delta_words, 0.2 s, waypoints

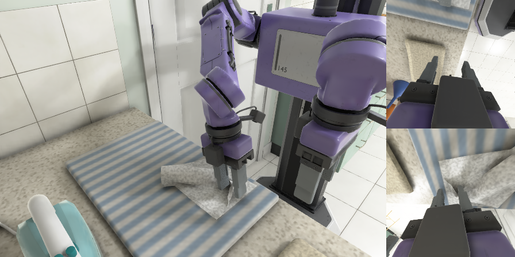R 69 407 391, 14 98 -15, -68 21 70, 36. L 194 318 310, 0 100 1, 73 0 68, 60. Camera 459, -2 55 84, 100 3 0

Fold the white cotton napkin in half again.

R left 5 up 34 away 6 open 4 L right 0
